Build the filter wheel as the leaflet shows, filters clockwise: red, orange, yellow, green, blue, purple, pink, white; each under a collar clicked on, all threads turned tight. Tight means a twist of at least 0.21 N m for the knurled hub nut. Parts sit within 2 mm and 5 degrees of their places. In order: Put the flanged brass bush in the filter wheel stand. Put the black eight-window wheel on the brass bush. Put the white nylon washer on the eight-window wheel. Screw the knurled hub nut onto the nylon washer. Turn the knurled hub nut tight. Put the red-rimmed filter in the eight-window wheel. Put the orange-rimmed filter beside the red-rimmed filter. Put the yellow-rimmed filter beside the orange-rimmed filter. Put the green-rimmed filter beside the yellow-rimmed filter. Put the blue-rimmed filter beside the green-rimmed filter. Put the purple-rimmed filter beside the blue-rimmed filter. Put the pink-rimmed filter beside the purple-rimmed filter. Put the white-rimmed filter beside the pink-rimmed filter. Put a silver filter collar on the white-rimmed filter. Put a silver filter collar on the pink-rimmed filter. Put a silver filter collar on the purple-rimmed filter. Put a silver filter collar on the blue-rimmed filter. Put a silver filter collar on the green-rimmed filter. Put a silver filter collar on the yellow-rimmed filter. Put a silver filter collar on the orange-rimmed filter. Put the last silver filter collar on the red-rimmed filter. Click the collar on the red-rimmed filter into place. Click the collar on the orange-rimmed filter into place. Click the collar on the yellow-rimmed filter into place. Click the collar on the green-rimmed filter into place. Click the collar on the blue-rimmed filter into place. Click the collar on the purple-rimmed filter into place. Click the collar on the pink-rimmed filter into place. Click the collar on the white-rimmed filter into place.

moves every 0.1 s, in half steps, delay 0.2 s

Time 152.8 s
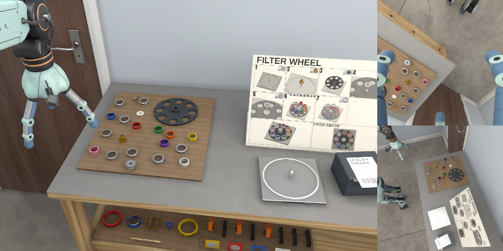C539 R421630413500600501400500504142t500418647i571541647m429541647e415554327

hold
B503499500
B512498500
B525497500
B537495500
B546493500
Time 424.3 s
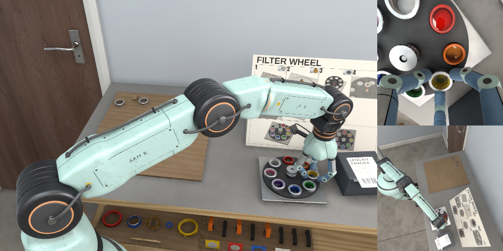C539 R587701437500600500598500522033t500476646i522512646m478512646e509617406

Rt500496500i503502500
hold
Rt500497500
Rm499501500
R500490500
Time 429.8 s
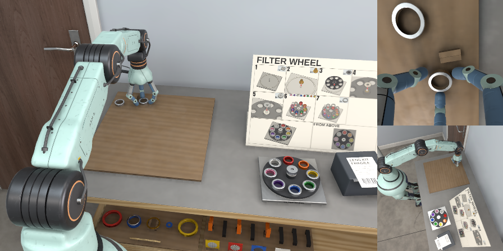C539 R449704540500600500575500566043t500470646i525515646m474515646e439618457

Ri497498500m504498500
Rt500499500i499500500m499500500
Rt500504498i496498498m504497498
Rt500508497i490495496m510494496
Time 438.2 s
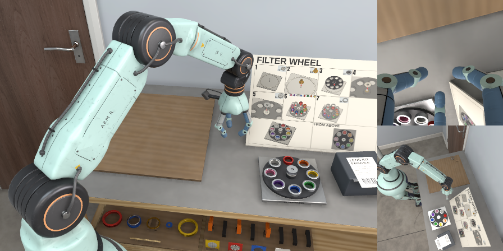C539 R527691478500600500578499563044t500470646i526515647m474515647e475586424

R406500555501488501500
R408500553501486501500
R408500553500486500500
R406500555500488500500
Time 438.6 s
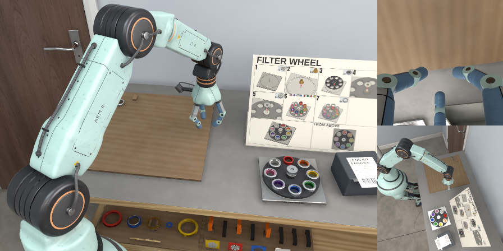C539 R507691490500600500572500570044t500470646i526515647m474515647e465583429

R405500556500488503500
R406500555500488503500
R406500555501486501500
R408500553500486500500
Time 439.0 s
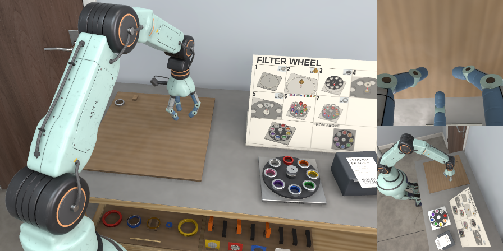C539 R486691503500600500565500576044t500470646i526515647m474515647e455584434

R406500555500488500500
R409500555501488501500
R409500555501488501500
R406502555500488500500
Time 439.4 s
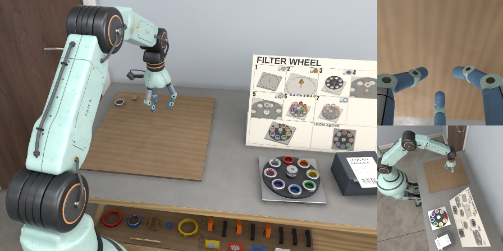C539 R466691515500600499557500582044t500470646i526515647m474515647e446587440

R405502556500486500500
R406502555501486501500
R408504553501488501500
R420508547501488501500
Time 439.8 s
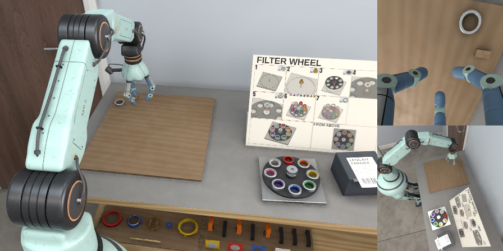C539 R445691527501600499548500587044t500470646i526515647m474515647e437594447

R435512539501486501500
R454510527501486501500
R470508517500488500500
R484504509
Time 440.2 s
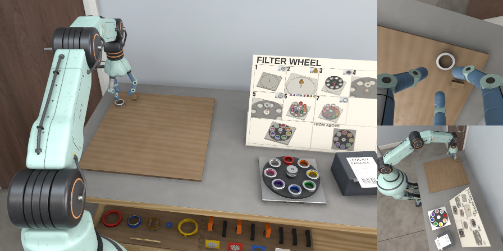C539 R429693537500600500539500592044t500470646i526515647m474515647e429605453

hold
hold
hold
R500532500
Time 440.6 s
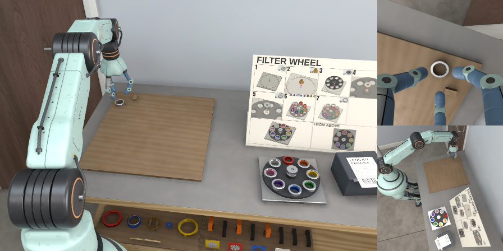C539 R426693539500600500536500593044t500470646i526515647m474515647e427609455

R499558499
R499556499
R501534499
R501514499
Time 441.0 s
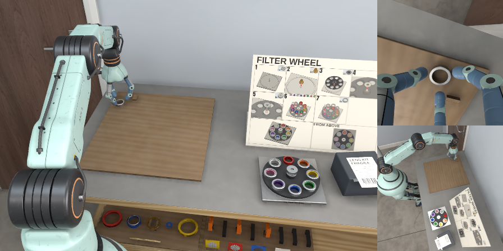C539 R426701538500600499536501593044t500470646i526515647m474515647e427611456

hold
R500506500i500501500m500501500
hold
Rt500504500i495498500m505498500
Ri496498500
Rt500504500i496498500
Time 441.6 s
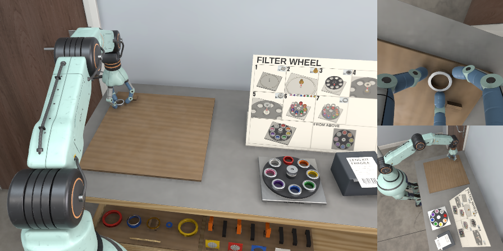C539 R426704538500600500536500593044t500470646i526515646m474515647e427613456

Rt500504500i496498500m505498500
Rt500504500i496498500m505498500
Rt500499500i496498500m502499500
Rt500503499i495498498m505497498
Rt500507497i490495496m511494495
